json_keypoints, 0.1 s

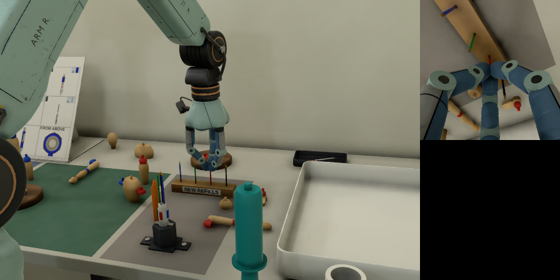R 484 5 830, 1 0 -100, 71 -71 1, 0, tips 0 -7 147, 7 4 147, -7 4 147. Base. Camera -256 -511 1202, 78 54 -33, 56 -83 -4
{"arm": {"points": [483.6, 5.5, 950.0, 477.3, 12.1, 830.0, 491.4, -2.1, 830.1], "thumb": [0.0, -7.1, 147.1], "index": [7.4, 4.0, 146.9], "middle": [-6.7, 3.8, 147.0]}, "base": [0.0, 0.0, 0.000]}

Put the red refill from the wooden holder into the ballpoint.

{"arm": {"points": [483.6, 5.5, 949.8, 477.3, 12.1, 829.7, 491.4, -2.1, 829.9], "thumb": [0.0, 1.0, 142.6], "index": [-3.4, -1.9, 139.8], "middle": [4.1, -2.0, 140.0]}, "base": [-0.1, 0.1, 0.000]}
